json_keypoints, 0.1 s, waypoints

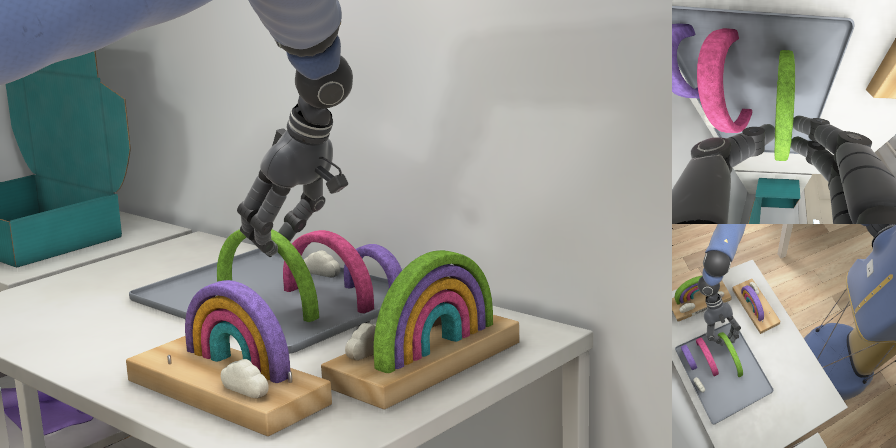R 753 136 932, -18 42 -89, -92 -40 0, 19, tips 0 -22 176, 15 19 178, -15 20 178. Camera 280 -1357 1389, 34 90 -27, 93 -37 -6
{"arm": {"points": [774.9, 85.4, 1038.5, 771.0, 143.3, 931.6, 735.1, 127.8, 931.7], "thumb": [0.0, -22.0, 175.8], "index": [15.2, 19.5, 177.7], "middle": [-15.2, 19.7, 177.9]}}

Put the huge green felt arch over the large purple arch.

{"arm": {"points": [763.3, 63.5, 1089.8, 753.5, 118.5, 983.0, 731.4, 109.0, 982.8], "thumb": [0.0, -16.0, 174.8], "index": [15.2, 15.8, 176.8], "middle": [-15.2, 15.8, 176.8]}}
